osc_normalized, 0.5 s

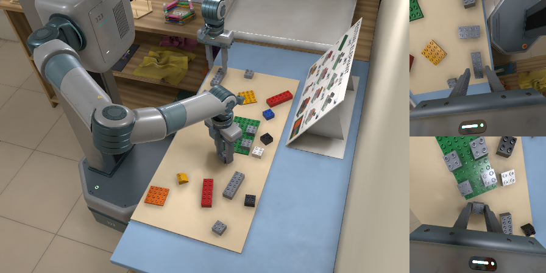R 607 -164 25, 0 0 -100, 91 -41 0, 38. L 419 193 69, 0 0 -100, -100 -3 0, 46. Camera 1011 -942 1142, -34 56 -76, 90 43 -8

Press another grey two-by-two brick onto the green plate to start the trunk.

[0.000, -0.001, 0.077, -0.010, 0.010, 0.001, 1.00, 0.000, 0.000, 0.000, 0.000, 0.000, 0.000, 0.28]
